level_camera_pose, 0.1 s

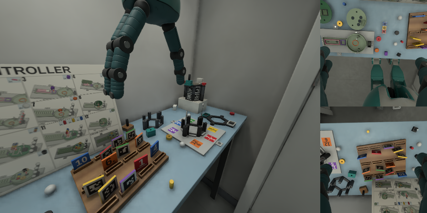R -9 25 190, 0 100 -1, -72 -1 -69, 126, tips 0 -75 146, 12 73 147, -12 73 147. L -312 -34 40, 0 100 0, 74 0 67, 126, tips 0 75 145, 12 -74 147, -12 -74 147. Base. Head -42 21. Camera 288, 0 36 93, 100 0 0
R498506298500600499428499431126t500500500i500500500m500500500 L422492260500600500574500567126t500500500i500500500m500500500 B500500500 E500500

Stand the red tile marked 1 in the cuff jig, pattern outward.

R495505299500600499453499412108t500512500i500488500m500488500
